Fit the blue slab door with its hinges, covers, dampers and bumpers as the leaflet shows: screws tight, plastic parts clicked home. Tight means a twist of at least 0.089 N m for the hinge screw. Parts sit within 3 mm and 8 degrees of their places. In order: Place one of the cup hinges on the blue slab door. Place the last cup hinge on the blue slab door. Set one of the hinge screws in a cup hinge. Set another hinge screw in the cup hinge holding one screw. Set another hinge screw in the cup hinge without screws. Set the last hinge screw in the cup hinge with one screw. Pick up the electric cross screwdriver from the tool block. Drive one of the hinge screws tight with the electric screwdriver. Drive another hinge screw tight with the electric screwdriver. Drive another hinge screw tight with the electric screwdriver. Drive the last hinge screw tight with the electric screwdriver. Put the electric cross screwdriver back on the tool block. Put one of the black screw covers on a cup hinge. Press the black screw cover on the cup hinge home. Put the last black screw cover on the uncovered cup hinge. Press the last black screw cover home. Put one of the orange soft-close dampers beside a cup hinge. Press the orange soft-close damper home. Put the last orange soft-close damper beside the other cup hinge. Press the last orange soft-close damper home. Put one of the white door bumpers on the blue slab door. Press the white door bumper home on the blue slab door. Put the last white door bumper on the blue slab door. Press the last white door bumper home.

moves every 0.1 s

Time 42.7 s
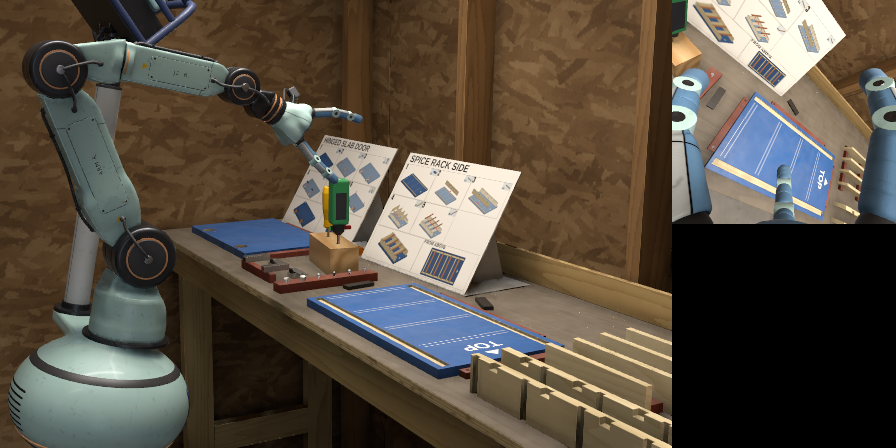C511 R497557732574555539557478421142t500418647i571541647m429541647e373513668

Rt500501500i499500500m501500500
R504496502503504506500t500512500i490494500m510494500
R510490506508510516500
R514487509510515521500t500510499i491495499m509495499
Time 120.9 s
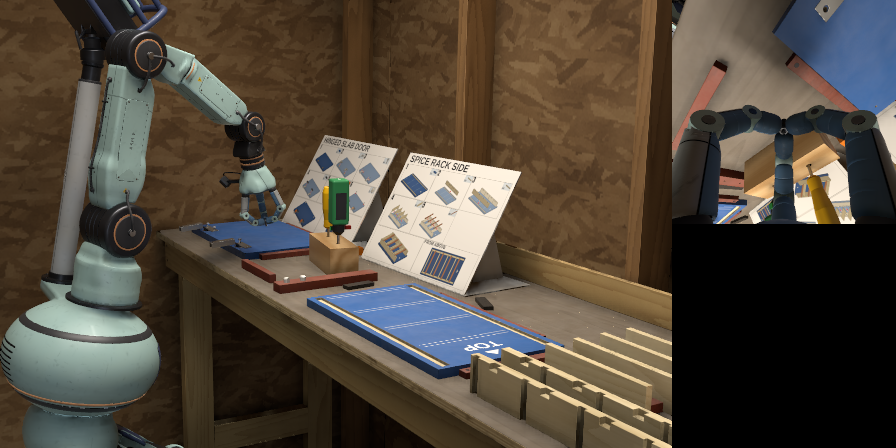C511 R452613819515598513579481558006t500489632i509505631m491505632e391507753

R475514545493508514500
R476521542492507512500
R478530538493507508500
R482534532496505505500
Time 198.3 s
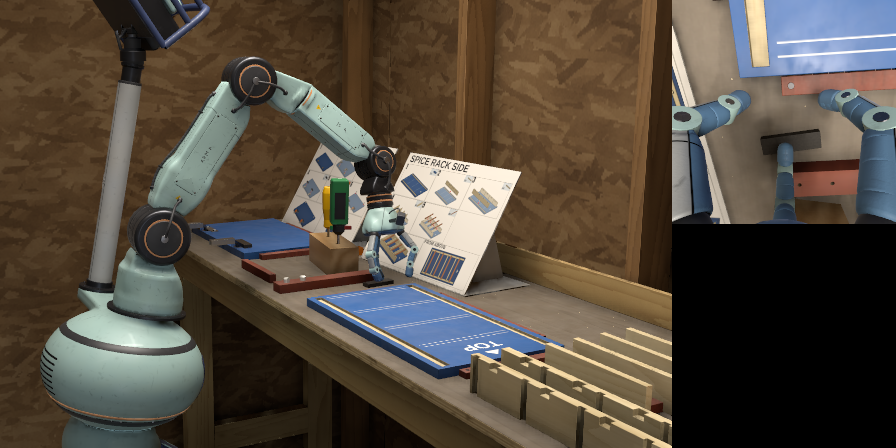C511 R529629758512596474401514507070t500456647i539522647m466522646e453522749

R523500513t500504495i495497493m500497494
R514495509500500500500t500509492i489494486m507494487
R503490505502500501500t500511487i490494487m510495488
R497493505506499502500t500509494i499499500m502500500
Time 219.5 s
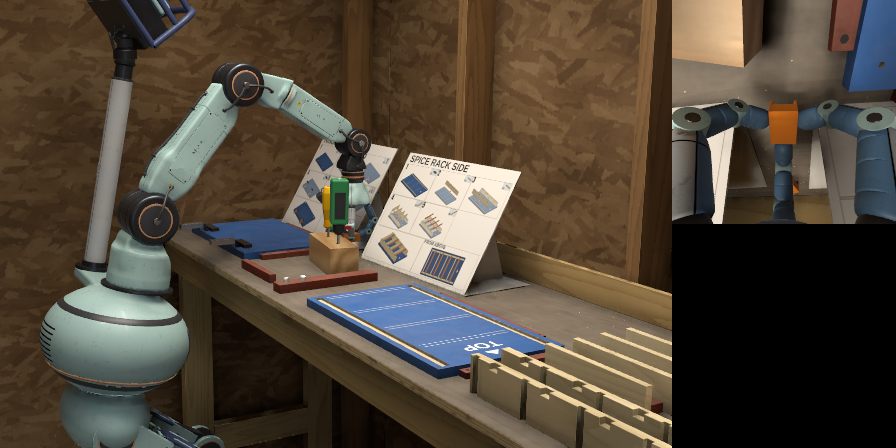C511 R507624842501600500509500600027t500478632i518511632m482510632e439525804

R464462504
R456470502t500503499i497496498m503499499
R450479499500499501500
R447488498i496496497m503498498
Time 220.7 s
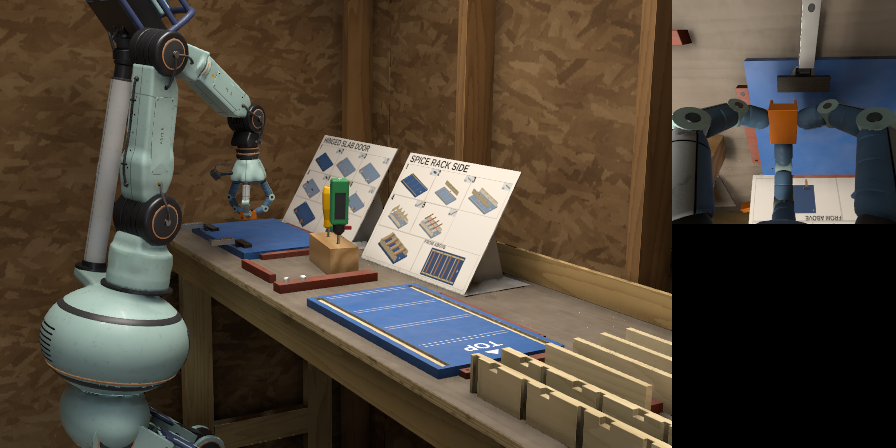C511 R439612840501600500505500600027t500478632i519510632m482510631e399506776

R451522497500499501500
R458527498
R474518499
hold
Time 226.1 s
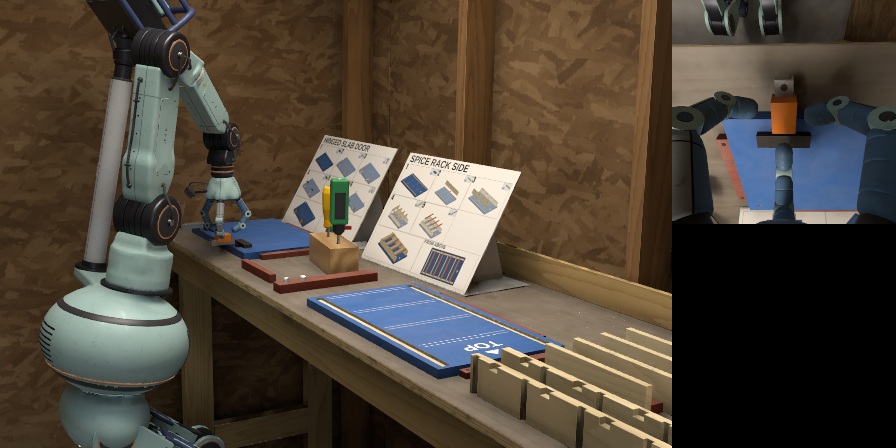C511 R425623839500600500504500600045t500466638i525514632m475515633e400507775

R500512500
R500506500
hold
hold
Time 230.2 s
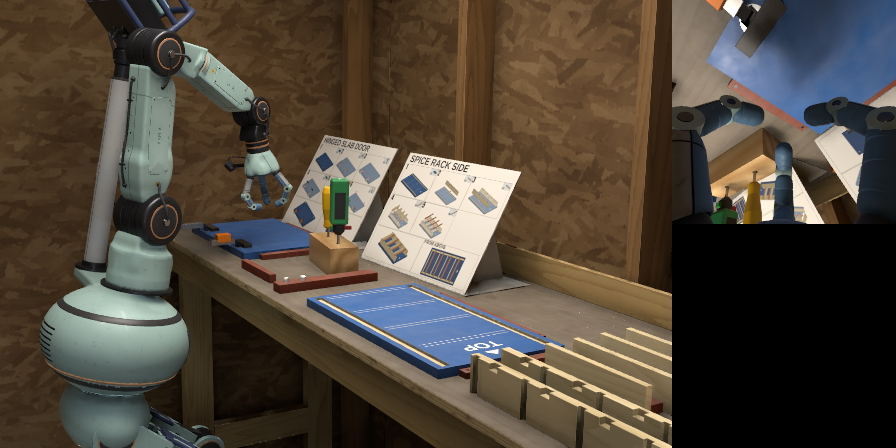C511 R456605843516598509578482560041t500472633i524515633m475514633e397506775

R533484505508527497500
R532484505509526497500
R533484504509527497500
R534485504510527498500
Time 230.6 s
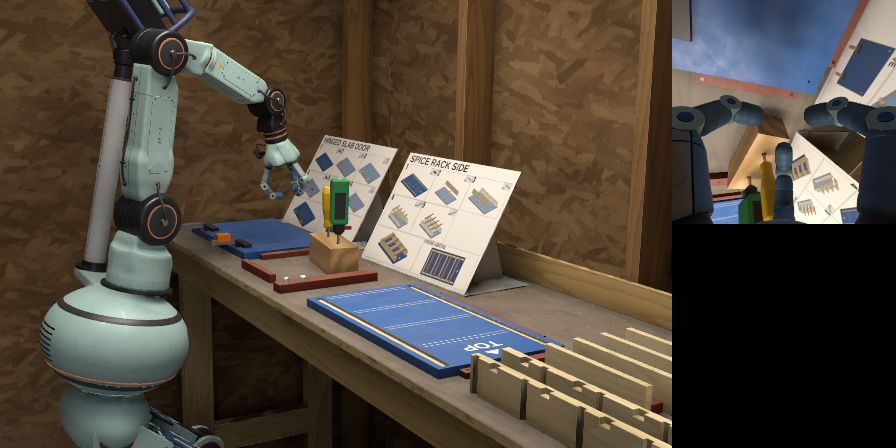C511 R470598846524596513594473521041t500472633i524515633m475514633e399506778

R535484505511527498500
R534484506511526498500
R534484505511526499500
R534484505512526499500
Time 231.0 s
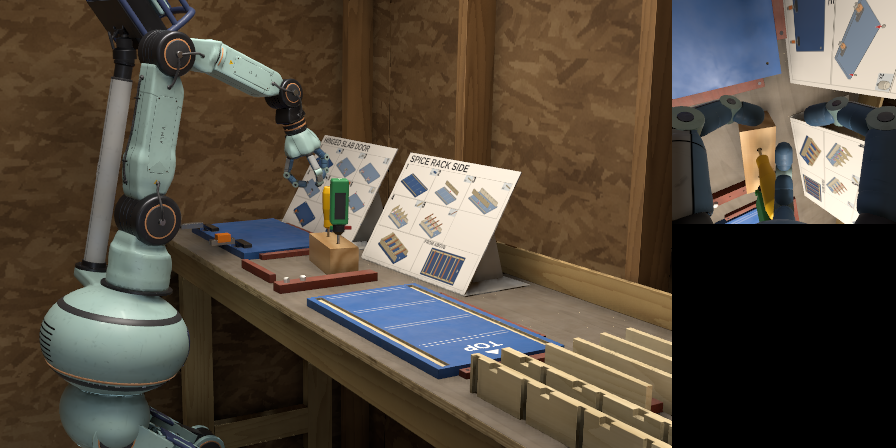C511 R486591848532593517593473476041t500472633i524515633m475514633e403507783

R532484505513526499500
R532484504513525499500
R532484504513524500500
R533483504514525500500
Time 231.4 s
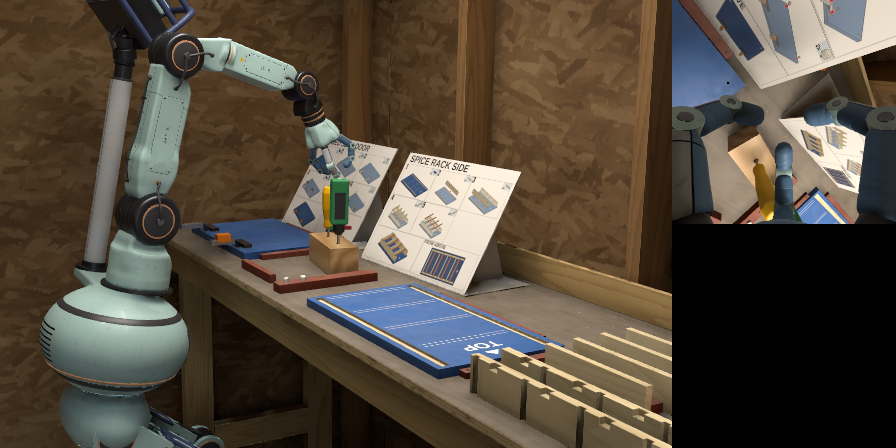C511 R501584850539590521577481438041t500472633i524515633m475514633e407508787

R534483504515525500500
R533482504515524500500
R532483504516524501500
R532483504516523501500
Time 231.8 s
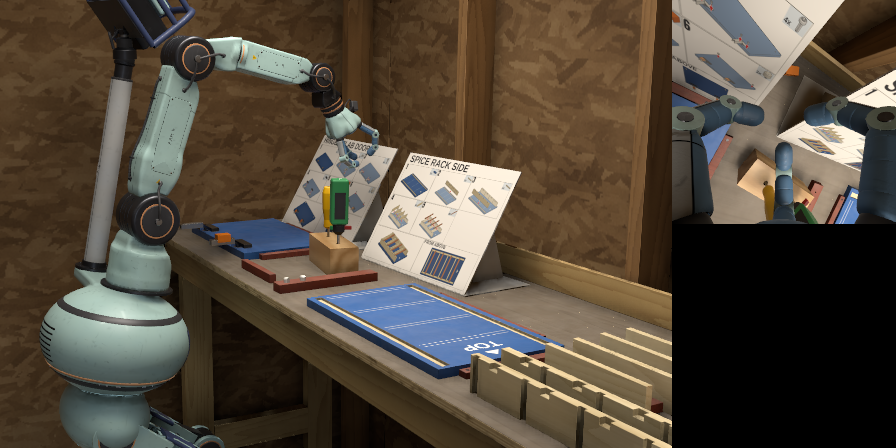C511 R516576852546585525547500412041t500472633i524515633m475514633e414510790

R532482504516523501500
R532483504517523501500
R533482504518523502500
R532482504518522502500
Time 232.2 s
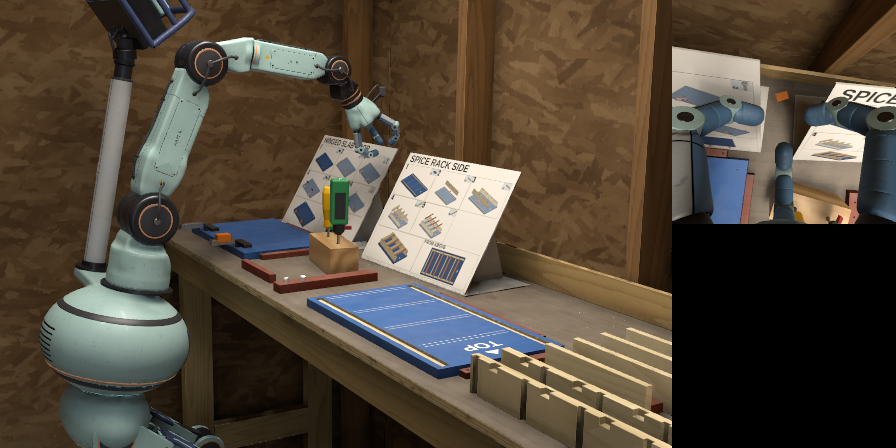C511 R530568854553580528514525404041t500472633i524515633m475514633e421513794

R525486504514516501500
R512493502507508500500
hold
R499500500
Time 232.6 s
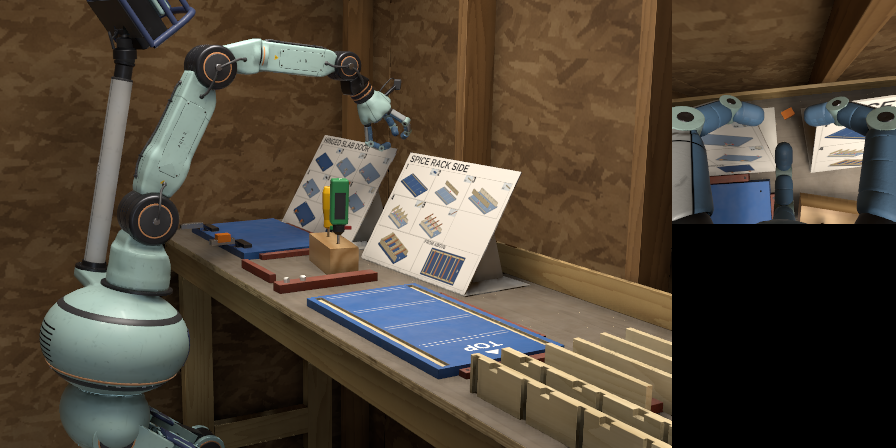C511 R537564855557577530498538407041t500472633i524515633m475514633e425515795

hold
hold
R515508508500499499500
R531515517
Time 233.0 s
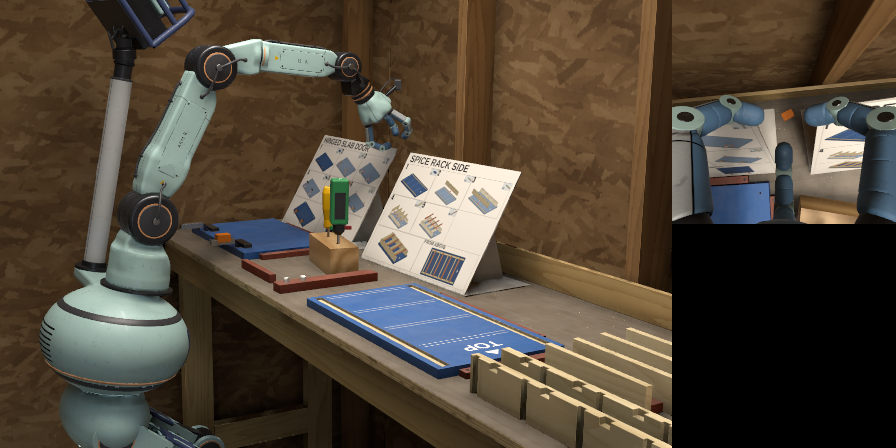C511 R539565857557576530499537407041t500472633i524515633m475514633e427516796

R538519520
R536520519501500499500
R533521517502500499500
R532523515501500500500
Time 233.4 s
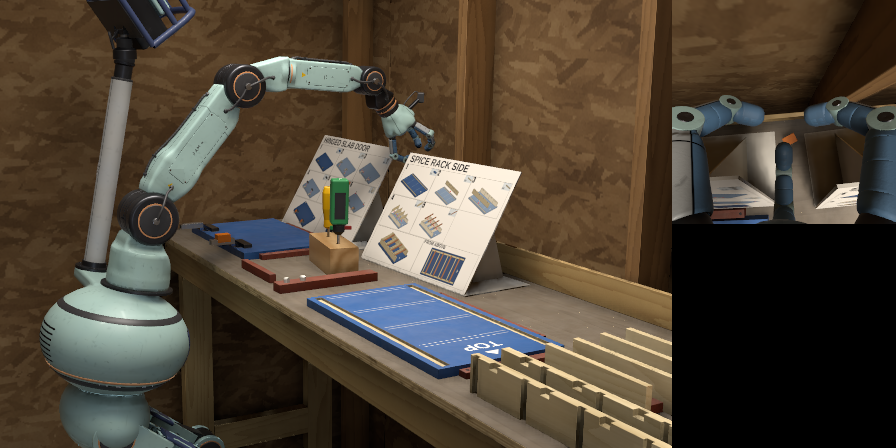C511 R555574865557576531499538408041t500472633i524515633m475514633e442528804

R529526513500500501500
R524529511500500502500
R517531508499500502500
R511533505498500503500
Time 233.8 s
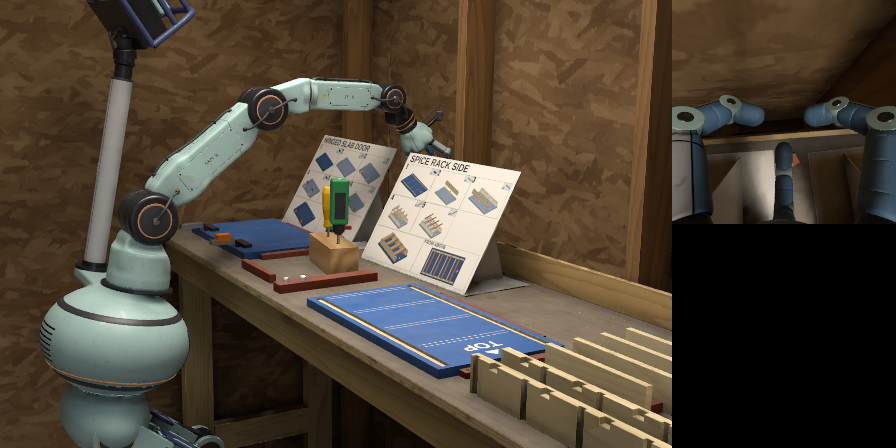C511 R566587870554578530498537407041t500472633i524515633m475514633e454541810

R504533502497500504500
R498532499496500505500
R492527496496500505500
R489523495496500504500
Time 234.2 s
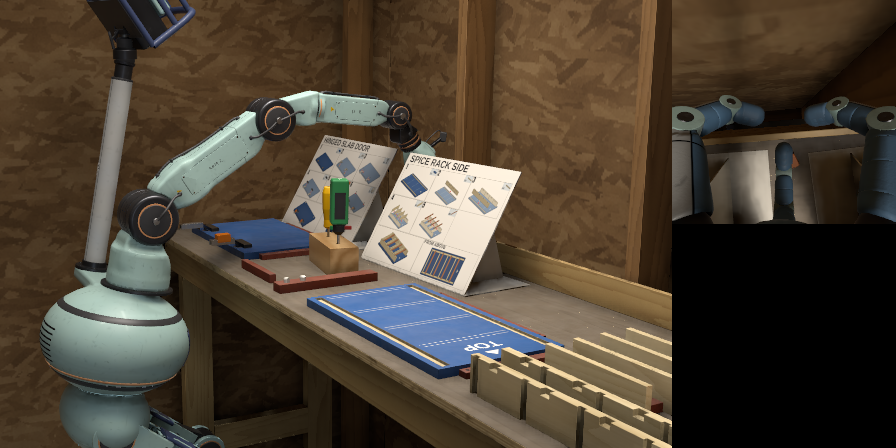C511 R565601870549583526496532405041t500472633i524515633m475514633e458546812

R486521493497500504500
R485519492498500503500
R485519491498500502500
R485519492498500502500
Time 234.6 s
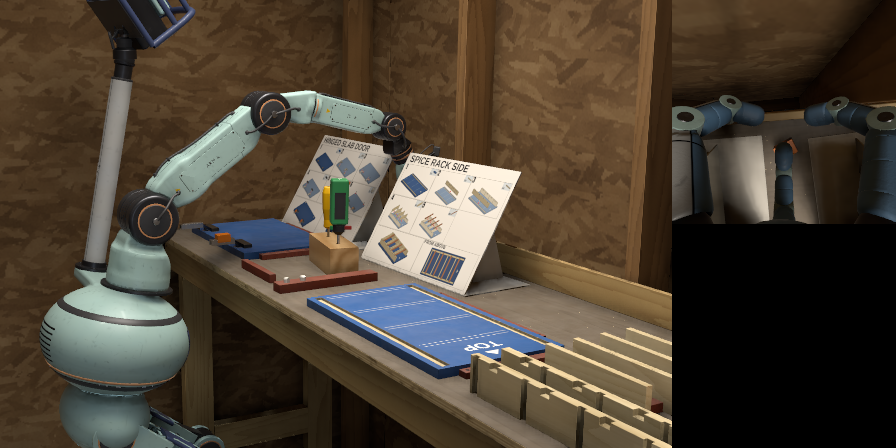C511 R559610866545586523495528404041t500472633i524515633m475514633e454542811

R485519492498500503500
R485519492498500503500
R486519492498500504500
R486519493498500505500
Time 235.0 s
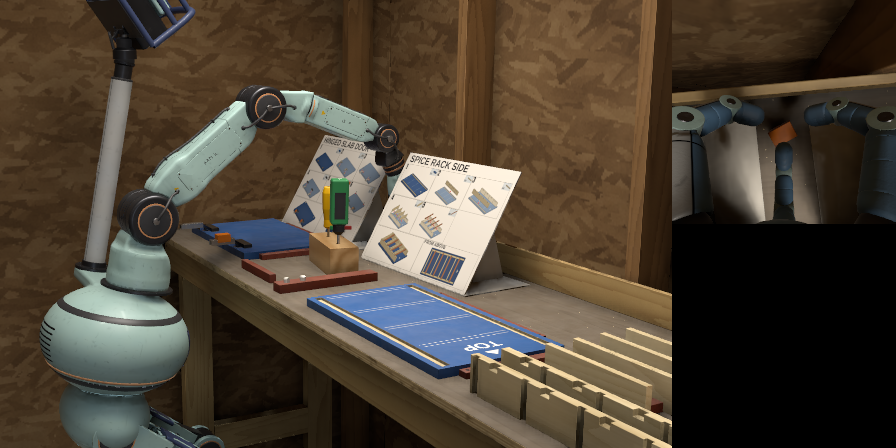C511 R552619862541589520493525403041t500472633i524515633m475514633e452539810

R487520494498500505500
R488520494498500506500
R490519496497500507500
R494517498497500507500
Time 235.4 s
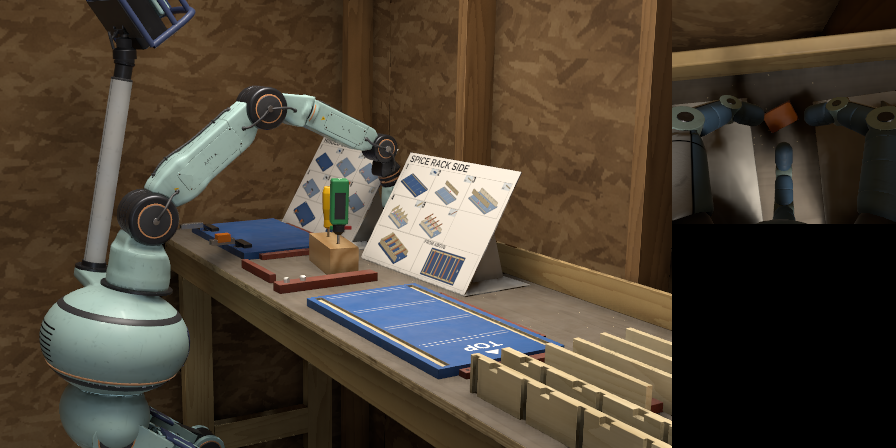C511 R547627860533593517491521403041t500472633i524515633m475514633e453540810

R497510500498500505500
R499503500
hold
hold
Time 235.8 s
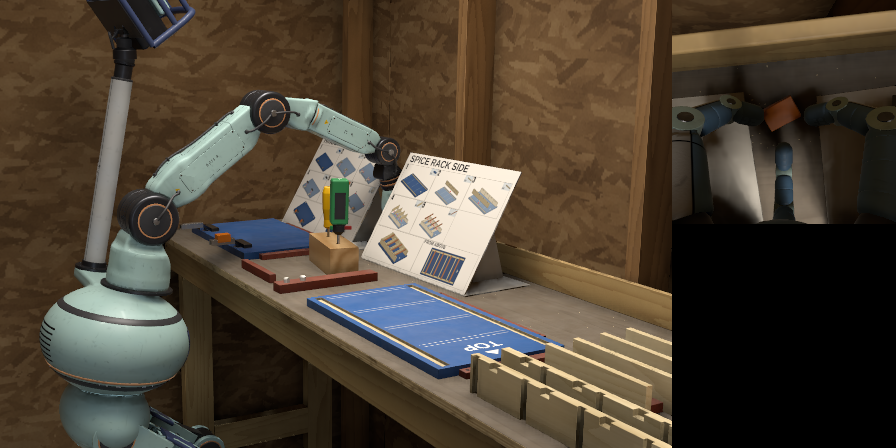C511 R546630860529594516490519402041t500472633i524515633m475514633e455542811

R502504502
R504508503
R504510502
R503509502499501500500
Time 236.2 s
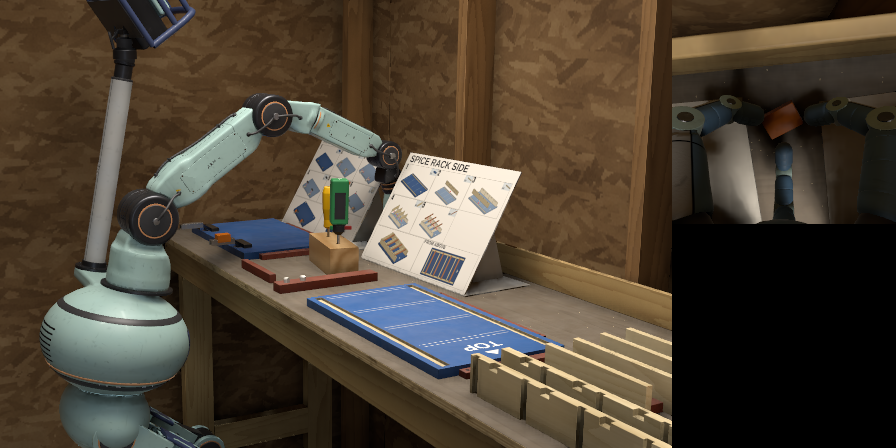C511 R547633861529594515490519402041t500472633i524515633m475514633e456544812

R502508501
R502508501500500500500
hold
hold
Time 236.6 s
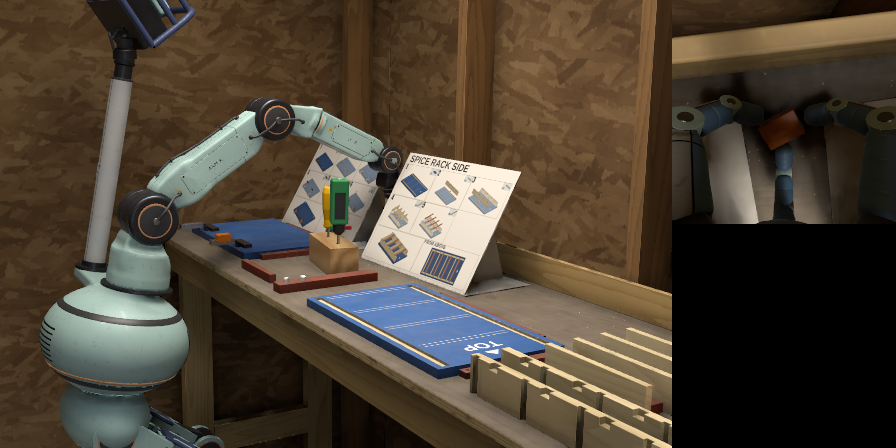C511 R548636861529595515490518402041t500472633i524515633m475514633e457546813

hold
Rt500506500i495497500m505497500
Rm509495500
Rm505498500
Rt500499500i495497500m502499500
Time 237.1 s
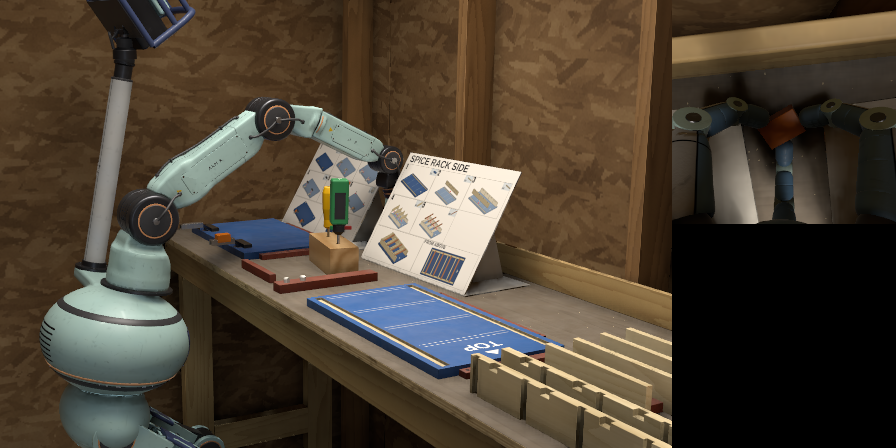C511 R548636861529595515490518402031t500476633i520512633m480512633e457546813

Ri498499498m502498498
Rt500501498i496497497m505497497
Rt500503498
Ri498499499m504497498
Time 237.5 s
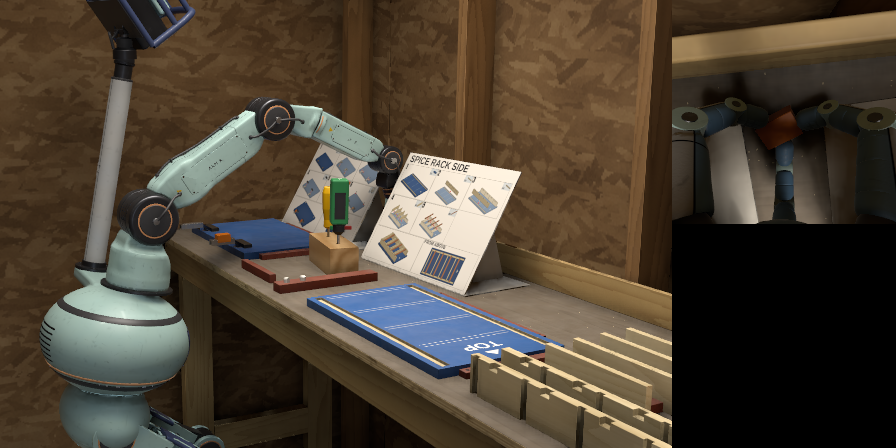C511 R548636861529595515490518402028t500476632i518510632m482511632e457546813

Rt500503499
R499495499i498499500
R497490498
R496487498m503497499
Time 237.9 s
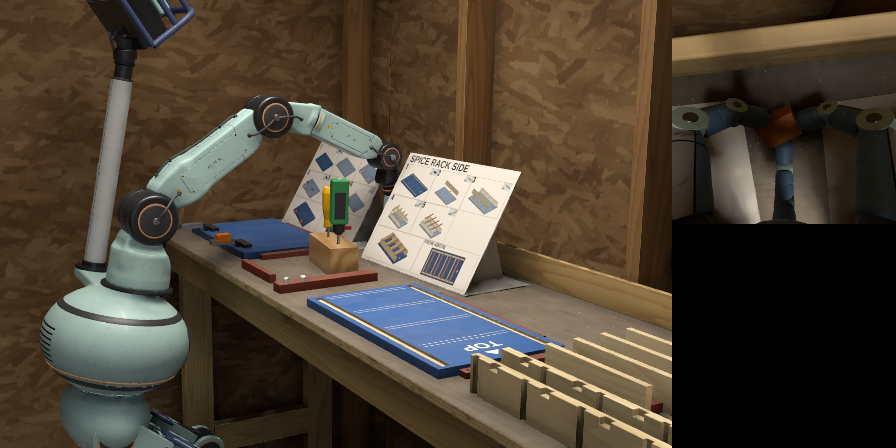C511 R547633860529594515490518402027t500477632i518511632m483510632e456545812

R496488498
R498493499
hold
R500500500t500503499i499498499m502496498
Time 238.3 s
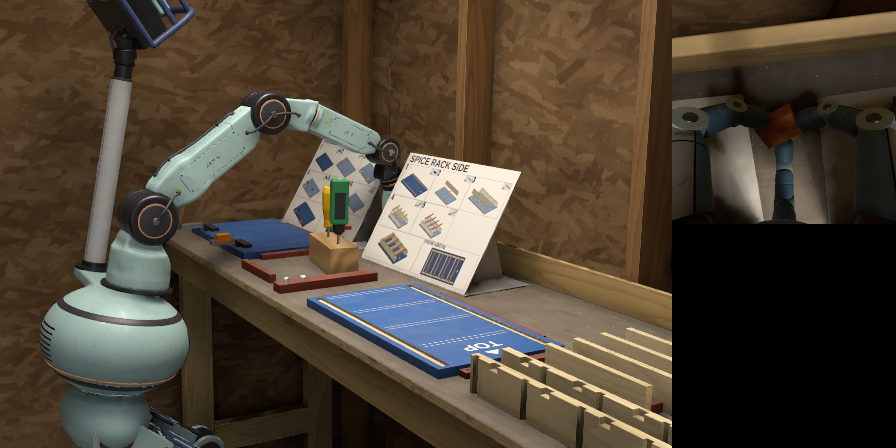C511 R546630860529594515490518402027t500476632i518511632m483510633e455542811

hold
R500498500
R502492500502500497500
R505485501503500493500
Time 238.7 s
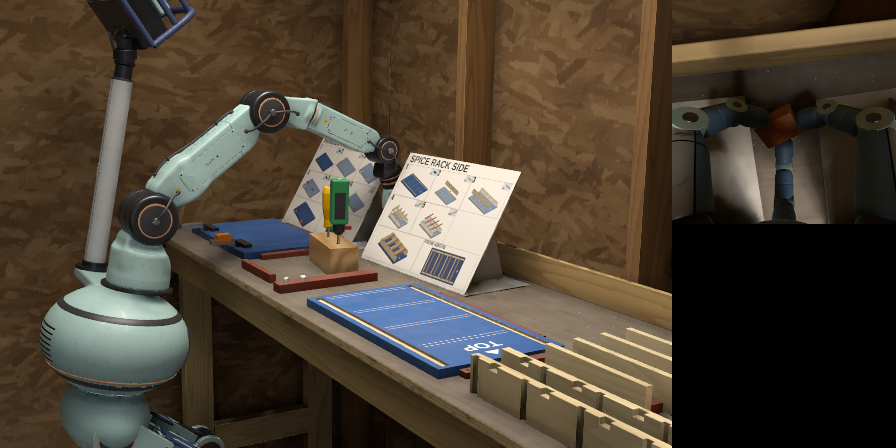C511 R547628860532593516490521403027t500476632i518510632m483510633e454541811

R508481502503500493500
R511479505503500493500
R513479506503500494500i499498499m502496497
R513479507502500495500
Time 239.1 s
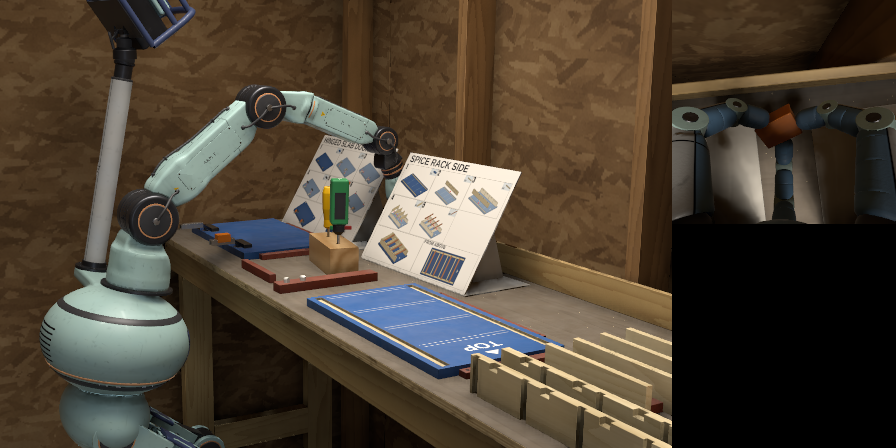C511 R552618862541589520493526404027t500476632i518510632m483510633e452539810

R515480508502500496500t500504499m503495497
R515481508502500497500i498498499
R515481508501500497500
R515481509501499497500t500504498
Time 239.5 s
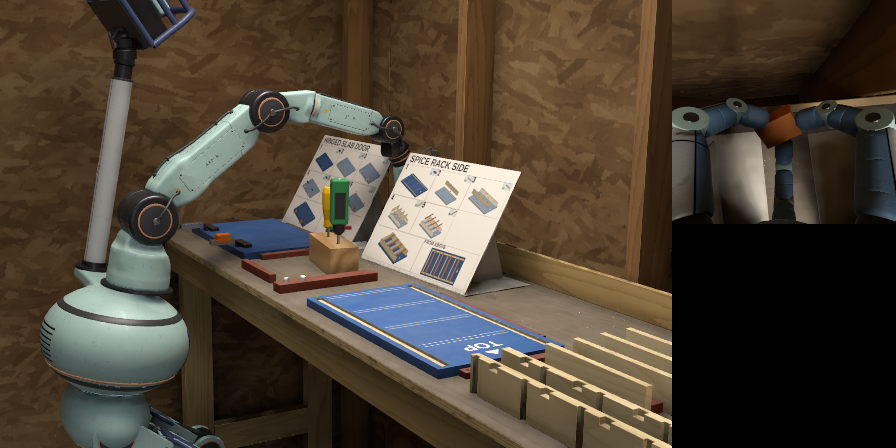C511 R559610866545586522494528404027t500476632i518510632m483510633e454541811

R515481509502499498500
R515481508503500498500
R515477507504501496500
R512473506505500494500
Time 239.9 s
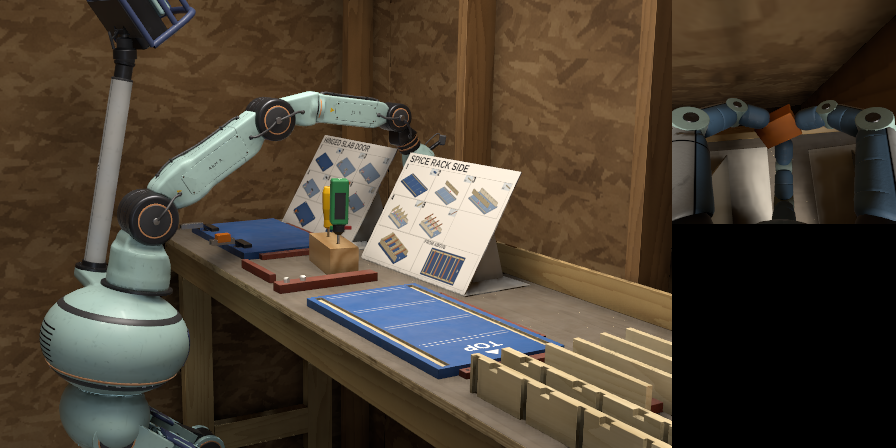C511 R565600870549583526495533406027t500477632i517510632m483510633e457546812

R507469504505500494500
R501465501504500494500
R494466497503500495500
R487466494502500496500
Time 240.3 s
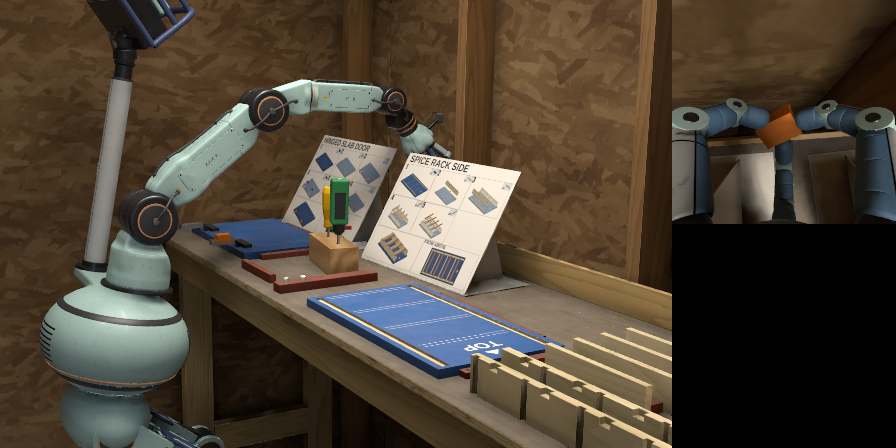C511 R565585870556577531498538408027t500477632i517510632m483510633e454541810

R479468490501500497500
R473471487
R471476486500500499500
R471480486i499497499
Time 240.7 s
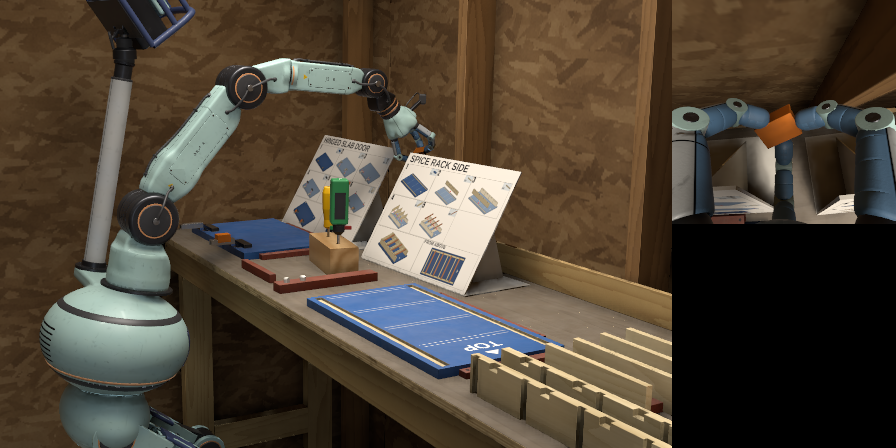C511 R553573864558575532500539408027t500477632i517510632m483510633e442527804

R471483486499500501500m504495497
R471484485
R469485484499500501500
R466487484498499501500
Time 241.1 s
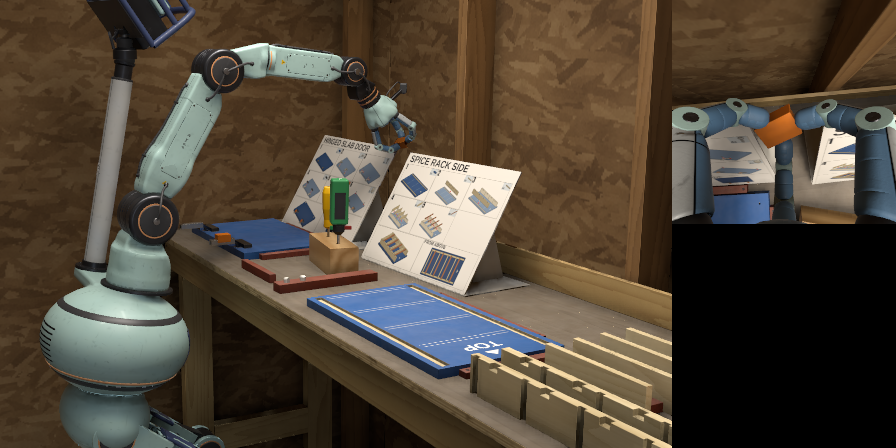C511 R540566857558576531500538407027t500476632i518509632m483510632e429517797

R459499495495496503500
R452514508491492504500
R448520513490489504500
R447520512490488504500
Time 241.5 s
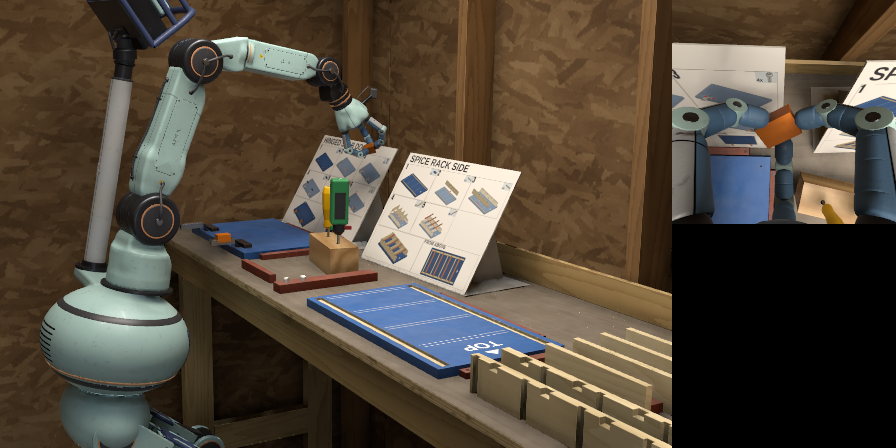C511 R518572860550582528511526404027t500476632i518509632m483510632e417511793

R446521511490488505500
R447521511491489505500
R448522511491488505500
R447522511492488505500
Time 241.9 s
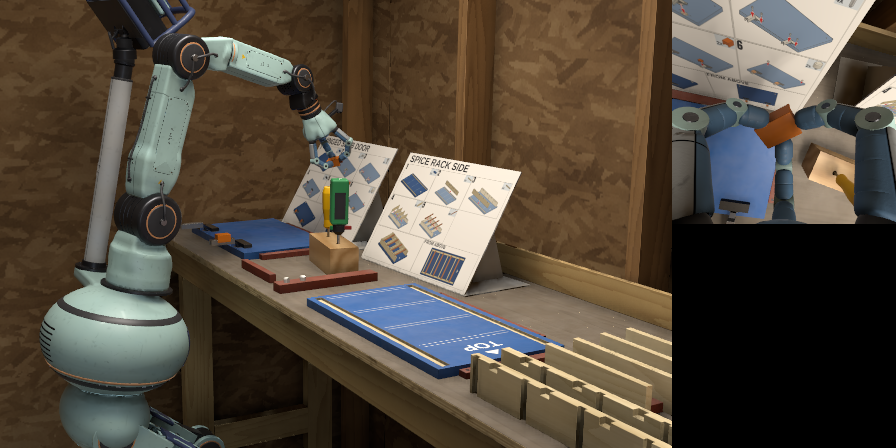C511 R494581864541588524527514405027t500476632i518509632m483510632e409509789

R447523512492488505500
R449523512492487505500
R450524512493487506500
R449525513493487506500
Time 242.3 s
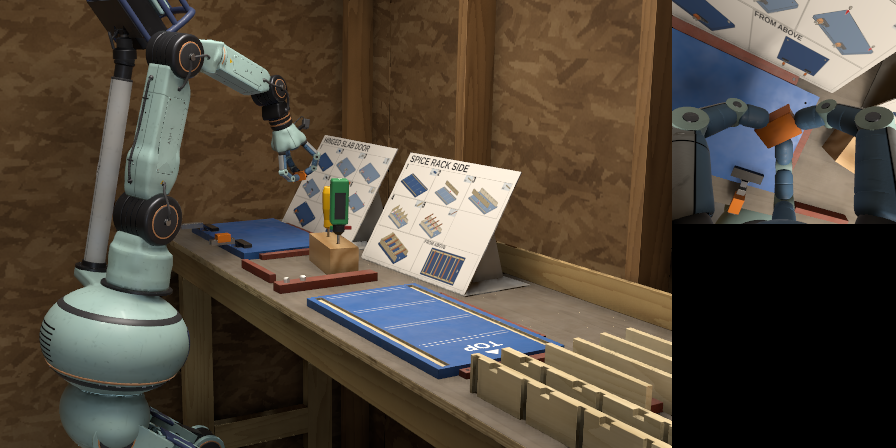C511 R471592869530593521544505410027t500476632i518509632m483510632e406508786

R448525513493487506500
R449524512494487506500
R448524512495487506500
R448524513495487506500
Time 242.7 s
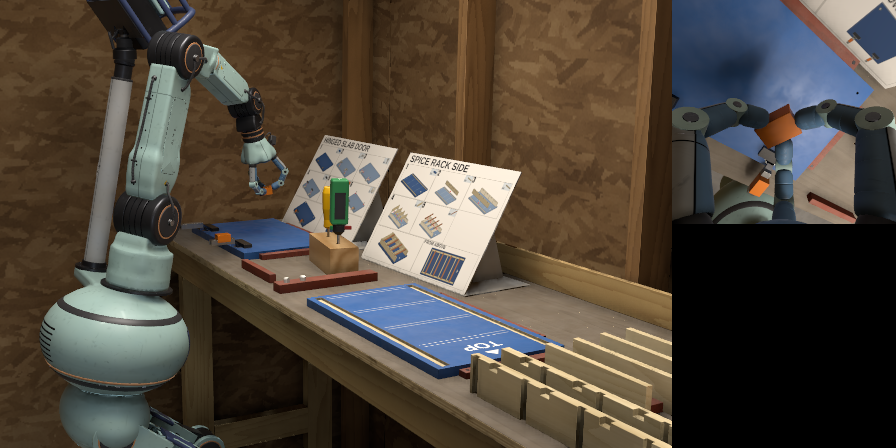C511 R448602874520597517561501421027t500476632i518509632m483510632e406508787

R447524513495486507500
R447523513495486507500
R447523513496486507500
R448523512496487507500
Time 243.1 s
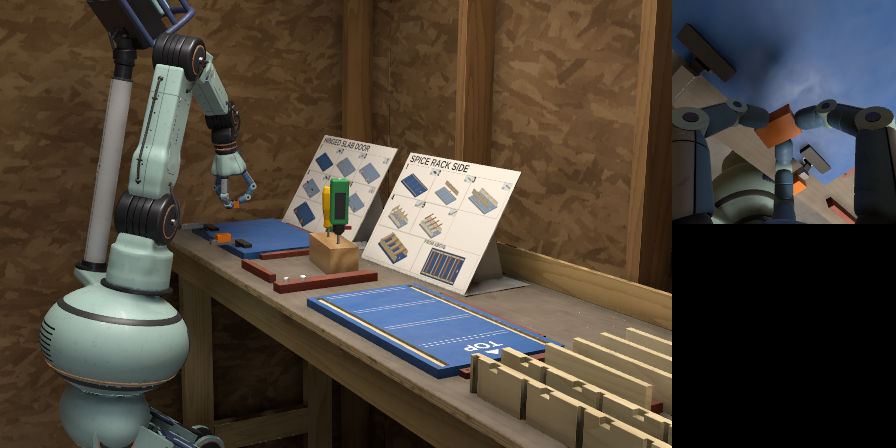C511 R424613879508599512576502435027t500476632i518509632m483510632e407509794

R449523512497487507500
R452521512497487506500t500505497i499499500
R470513508499492504500
R490505504
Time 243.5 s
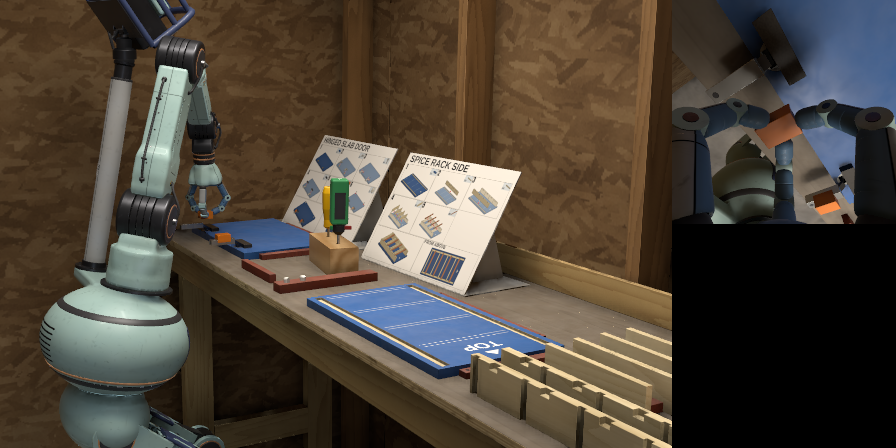C511 R408620882501600509584504447027t500477632i518510632m483510633e407511802

R499501501500500502500
hold
hold
B500501500
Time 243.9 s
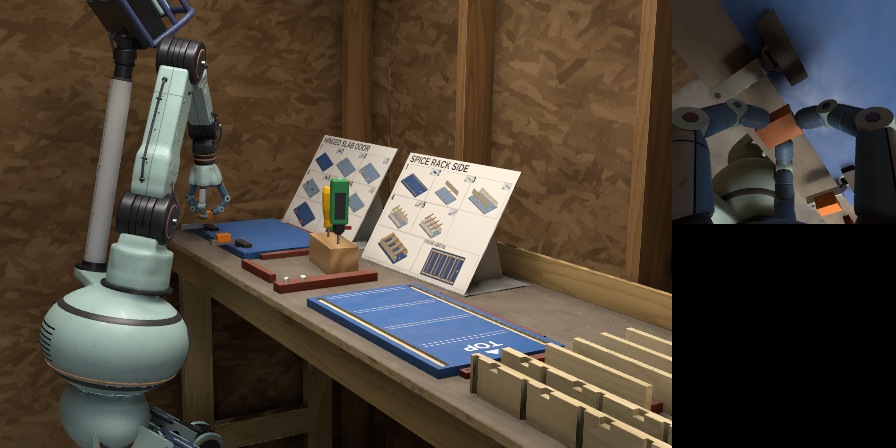C511 R407620882500600509584505446027t500477632i518510633m483510633e407511802

B498506500
B494513500
B491521500
B489525500
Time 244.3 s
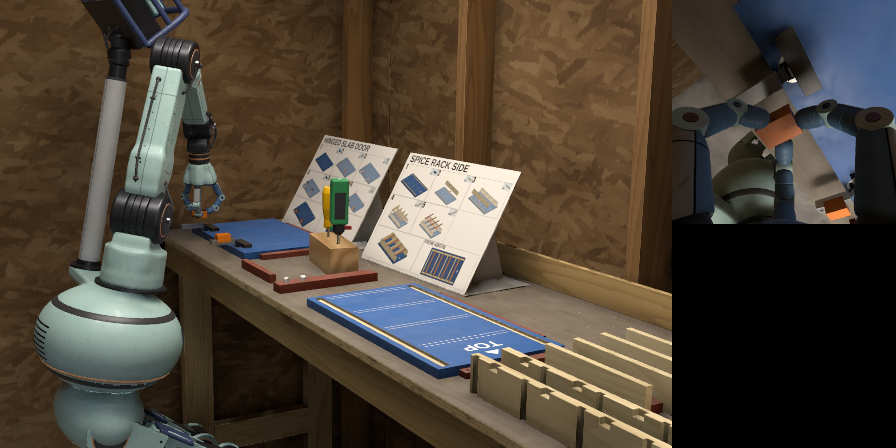C511 R402620887500600509584505446027t500477632i518510633m483510633e402511806

B490523500
B493517500
B497508500
hold
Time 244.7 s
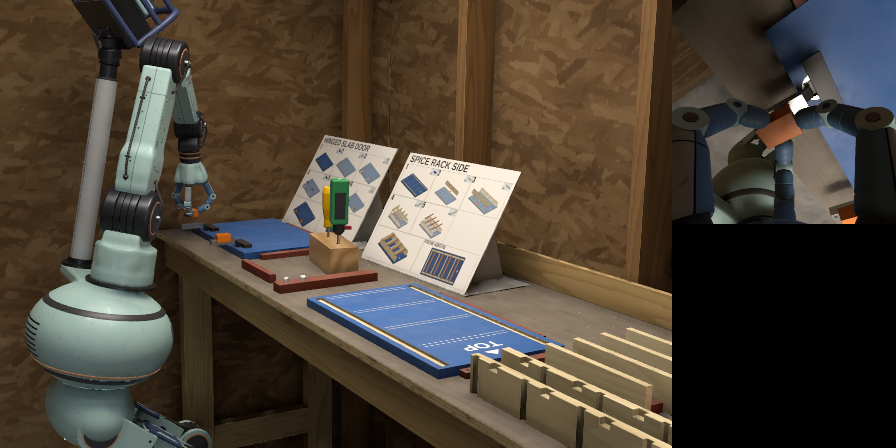C511 R396620892500600509584505446027t500477632i518510633m483510633e396511811

hold
hold
hold
hold
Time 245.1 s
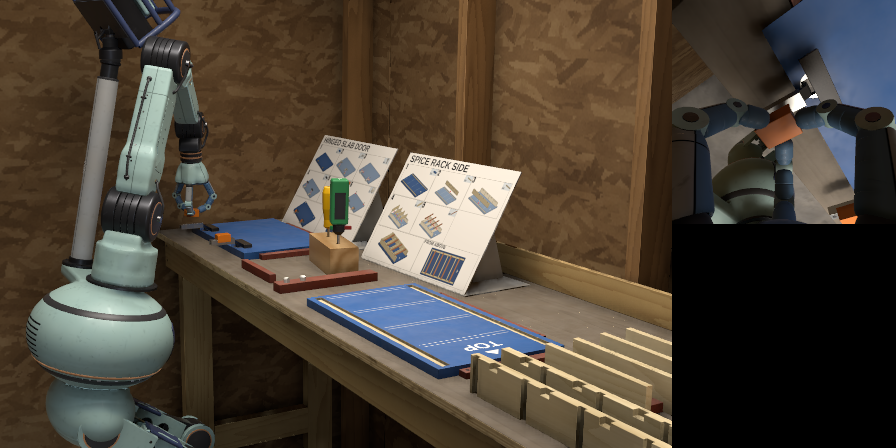C511 R397620891500600509584505446027t500477632i518510633m483510633e396511811

hold
R500508500501498498500
R499515500502497496500
R499516500501498496500
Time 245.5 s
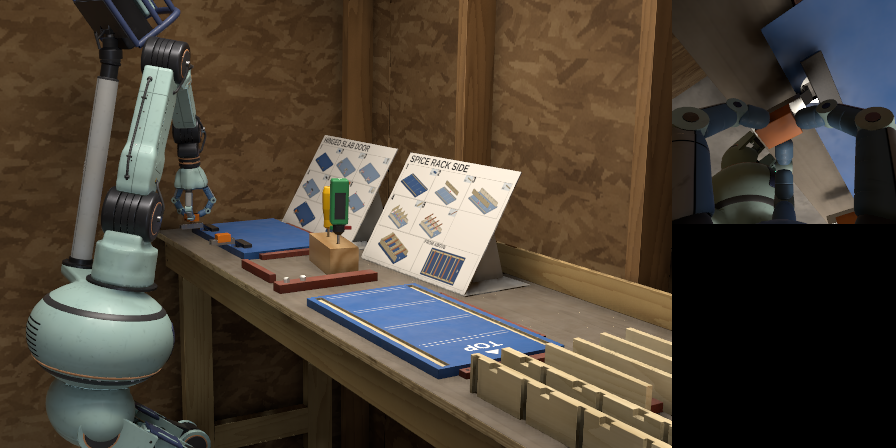C511 R397624891503599511586503449027t500477632i518510633m483510633e396512812

R500512500
R500507500
hold
hold
Rt500502499m502497498
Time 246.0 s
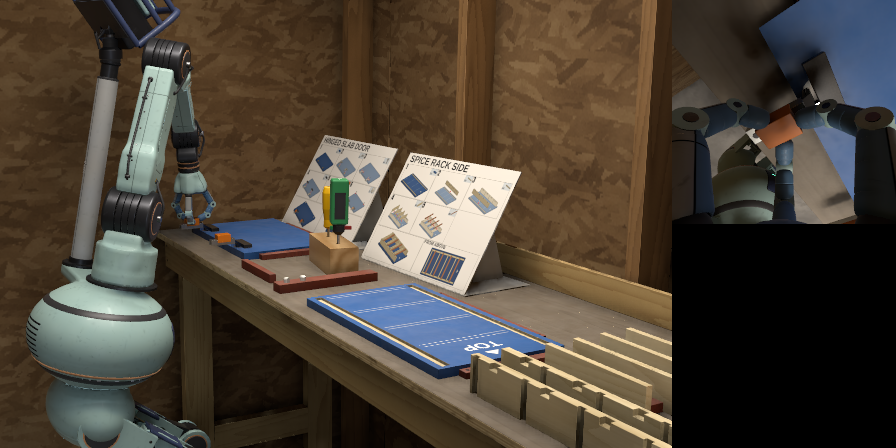C511 R397626891504599511586502449027t500477632i518509633m483510632e396512814

Rt500499500i499500500m500499500
Rt500498500i502501500m498501500
Rt500496500i504502500m496502500
Rt500495500i505503500m495503500
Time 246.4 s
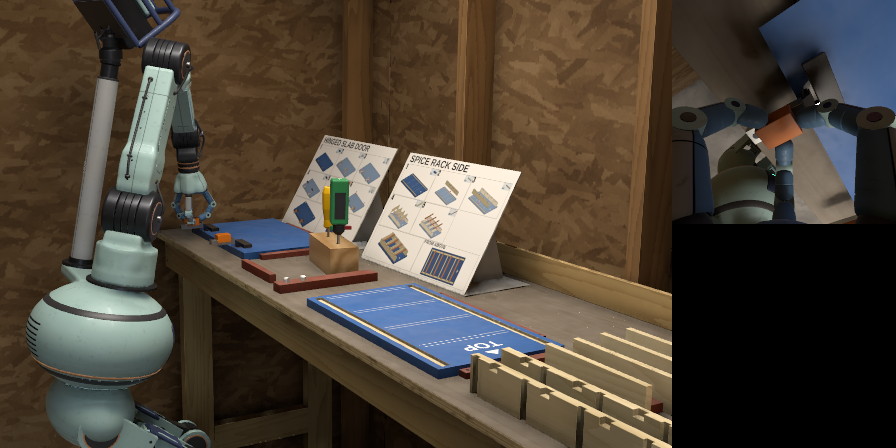C511 R397626891504599511586502449030t500475632i520510633m481511632e396512814

Rt500498500i505503500m495503500
Ri503502500
Rt500501501
R501495500497500501500i500501500
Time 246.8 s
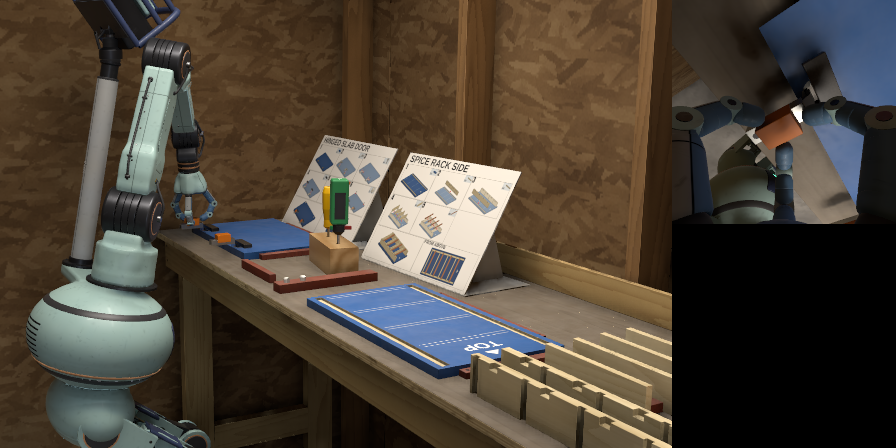C511 R397626891504599511586502449039t500472632i524513633m477514632e396512814

R501487501491500503500
R505487497490500504500
R513494490
R514500488
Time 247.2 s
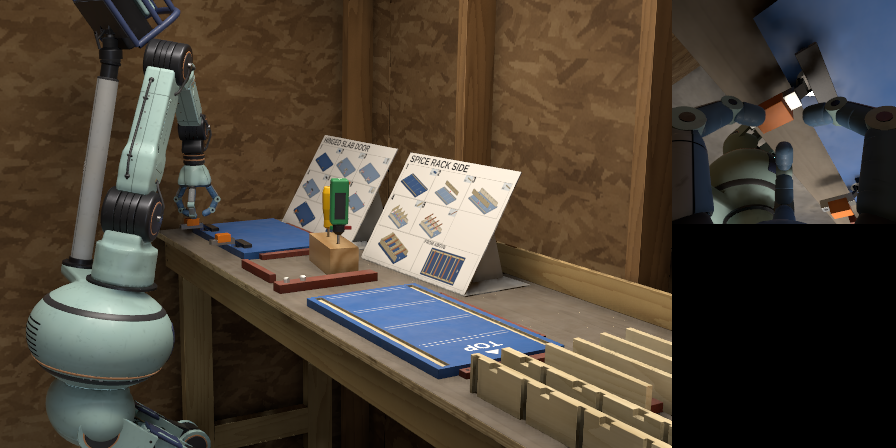C511 R400622889500600500586500449039t500473633i524513633m477514633e397513815

R508504493
R502508499
R500512500
R500515499t500499501
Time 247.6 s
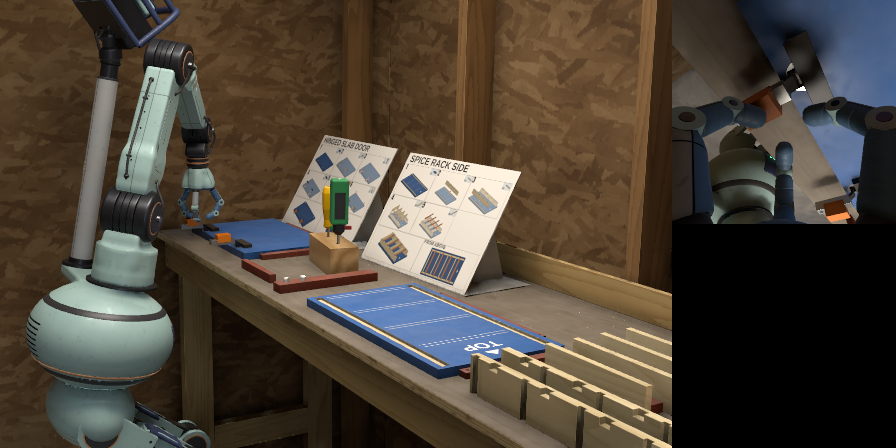C511 R401624888500600501586501449038t500474630i524513633m477514633e397513815

R501520499
R501520499t500497505
R502518498t500496509
Rt500495512
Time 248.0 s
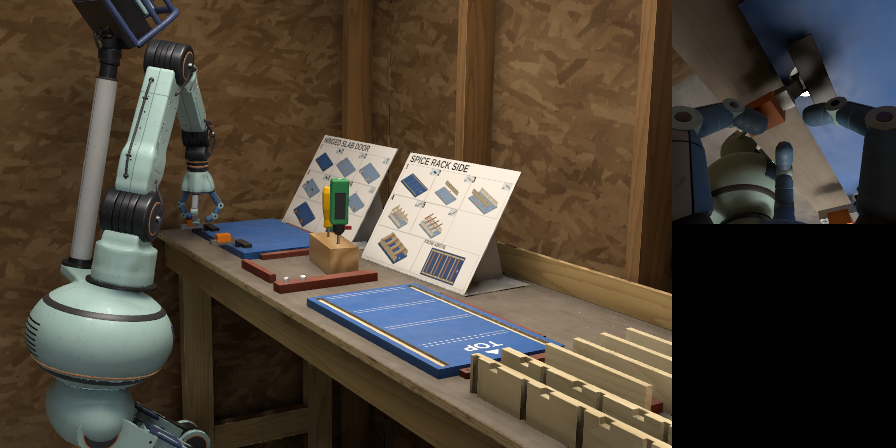C511 R401626888498600503586503449037t500475624i524514633m477514633e398513816

Rt500494513
Rt500493514
R502510498t500493513i502501500m498501500
R502500498t500492513
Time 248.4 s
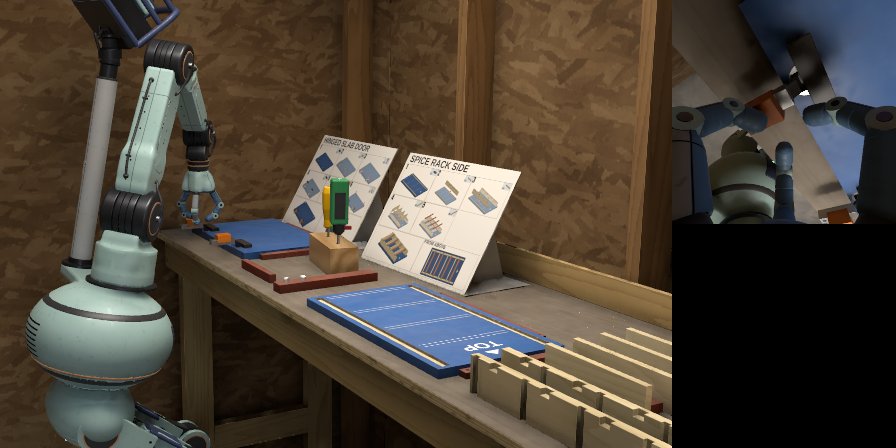C511 R401625888497600503586504449038t500475627i524514633m476514633e398513815

R502494498t500491512i501501500
R501492499t500489510
R494494504t500490507
R486498511t500493504
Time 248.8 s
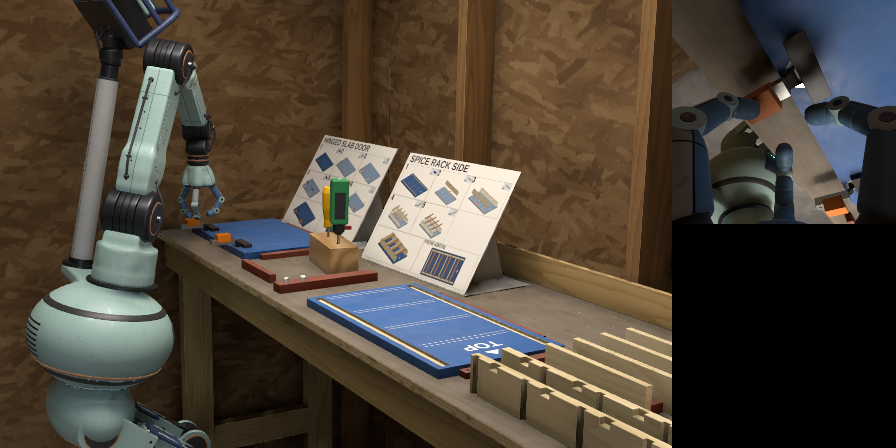C511 R401622888499600501586501449046t500466640i525515633m475515633e397512814

R485502513t500497500
R492505507t500501498
R498508501t500505495
R501511500t500507494
